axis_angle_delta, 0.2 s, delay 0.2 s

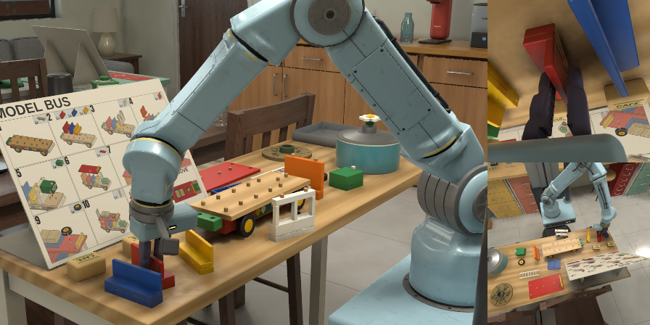R 439 351 38, 18 -4 -98, 25 97 1, 13. Camera -273 1010 485, 59 -76 -28, -79 -62 0

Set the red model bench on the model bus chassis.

position: 0.0 -0.2 0.0; rotation: -0.69 0.37 -0.62 0.1; gripper: 0.0
